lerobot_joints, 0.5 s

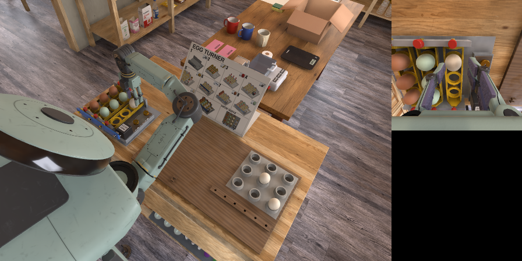R joints -3 112 -86 94 -68 92 85, 544 411 95, 0 0 -100, 21 -98 0, 50. Torso joints 618. Base. Camera 144 -388 985, 44 41 -80, 73 -68 4
{"j1.pos": -2.5, "j2.pos": 111.7, "j3.pos": -85.9, "j4.pos": 93.7, "j5.pos": -68.2, "j6.pos": 92.3, "j7.pos": 85.3, "grip.pos": 41, "t1.pos": 617.6, "forward.pos": 0.0, "left.pos": 0.0, "turn_left.pos": 0.0}

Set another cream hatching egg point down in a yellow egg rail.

{"j1.pos": 16.3, "j2.pos": 112.1, "j3.pos": -77.3, "j4.pos": 104.6, "j5.pos": -65.2, "j6.pos": 96.0, "j7.pos": 80.4, "grip.pos": 47, "t1.pos": 617.9, "forward.pos": -0.1, "left.pos": -0.1, "turn_left.pos": 0.0}
